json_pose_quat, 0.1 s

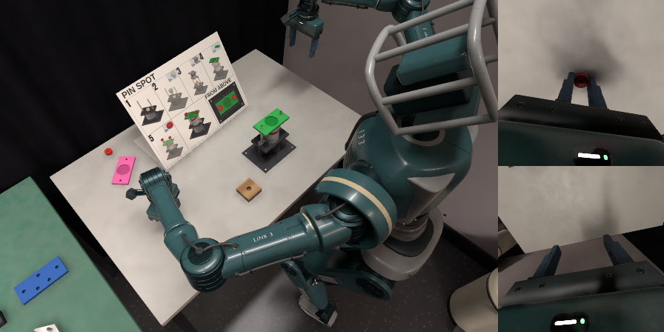R 513 -287 1027, 0 1 -100, 100 -9 0, 80. L 487 412 817, -1 0 -100, 39 -92 -1, 25. Base. Camera 1 602 1767, 37 -43 -83, -76 -65 0
{"right": {"position": [0.513, -0.287, 1.027], "rotation": [0.003, -0.739, -0.673, -0.002], "gripper": 0.080}, "left": {"position": [0.487, 0.412, 0.817], "rotation": [0.001, -0.980, -0.201, 0.005], "gripper": 0.025}, "base": [0.000, 0.000, 0.000]}

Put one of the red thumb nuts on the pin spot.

{"left": {"position": [0.486, 0.402, 0.847], "rotation": [0.003, -0.976, -0.218, 0.002], "gripper": 0.000}}
